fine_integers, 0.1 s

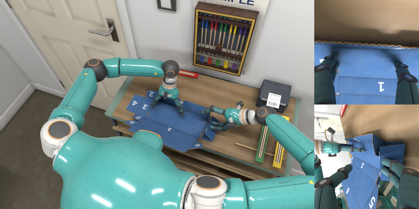R 402 -153 943, 0 82 -57, -8 -57 -82, 67, tips 0 -42 146, 12 43 147, -12 41 147. L 423 48 876, -24 2 -97, -4 -100 -1, 126, tips 0 75 146, 12 -73 147, -12 -74 147. Base. Camera -128 -233 1855, 48 29 -83, 39 -92 -9
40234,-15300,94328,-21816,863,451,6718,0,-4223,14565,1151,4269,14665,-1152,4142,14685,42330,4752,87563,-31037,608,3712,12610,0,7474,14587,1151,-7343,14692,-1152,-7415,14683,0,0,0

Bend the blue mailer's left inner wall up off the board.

40495,-12854,95052,-21438,848,507,6568,0,-4247,14565,1151,3924,14663,-1152,4149,14715,42312,5051,86361,-30814,539,3798,11653,0,6736,14865,1151,-6635,14980,-1151,-7366,14696,12,4,0
